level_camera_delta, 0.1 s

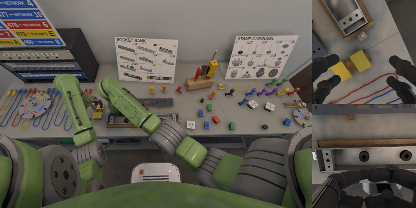R -190 683 318, 0 100 0, 100 0 2, 0, tips 2 1 146, 18 11 114, -18 9 110, -18 -10 110. L -361 673 330, 0 100 0, -52 0 -86, 75, tips 18 46 147, 18 -46 147, -18 -46 146, -18 46 147. Base. Camera 798, 0 87 49, 100 0 0

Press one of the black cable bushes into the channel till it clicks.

R500500500t498497500i500502496m500502498r500499497 L500500500500500500501t500500500i500500500m500500500r500501500 B500500500
